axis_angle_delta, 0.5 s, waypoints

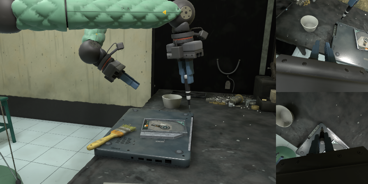R 1106 -38 141, 15 5 -99, 83 -55 10, 14. L 912 22 98, 81 11 -58, 14 -99 0, 16. Camera 1162 -847 292, -26 94 -24, 96 27 0

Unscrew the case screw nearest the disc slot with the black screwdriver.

right position: 0.0 0.0 -0.6; rotation: -0.12 0.01 0.99 12.3; gripper: 0.0
left position: 0.0 0.0 0.0; rotation: 0.11 -0.99 0.08 0.1
